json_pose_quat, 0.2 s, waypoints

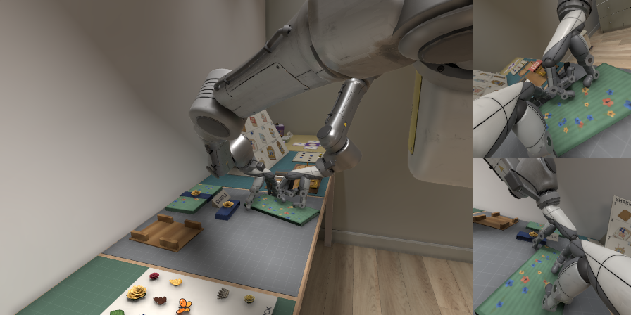R 471 -278 21, 19 32 -93, 98 -8 17, 12, tips 16 30 122, 18 71 124, 7 47 80, -11 44 71. L 558 -270 14, 1 0 -100, 14 99 1, 104, tips 8 18 128, 25 -121 130, 6 -121 131, -11 -121 127. Camera 97 542 426, 55 -79 -27, -83 -56 -4
{"right": {"position": [0.471, -0.278, 0.021], "rotation": [0.053, -0.711, -0.677, -0.183], "gripper": 0.012, "thumb": [0.016, 0.030, 0.122], "index": [0.018, 0.071, 0.124], "middle": [0.007, 0.047, 0.080], "ring": [-0.011, 0.044, 0.071]}, "left": {"position": [0.558, -0.270, 0.014], "rotation": [0.003, 0.068, 0.998, 0.003], "gripper": 0.104, "thumb": [0.008, 0.018, 0.128], "index": [0.025, -0.121, 0.130], "middle": [0.006, -0.121, 0.131], "ring": [-0.011, -0.121, 0.127]}}

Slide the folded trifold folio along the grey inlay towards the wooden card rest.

{"right": {"thumb": [0.016, 0.030, 0.123], "index": [0.018, 0.071, 0.123], "ring": [-0.011, 0.044, 0.072]}, "left": {"position": [0.558, -0.271, 0.014], "rotation": [0.000, 0.075, 0.997, 0.002], "gripper": 0.103, "index": [0.024, -0.120, 0.131]}}
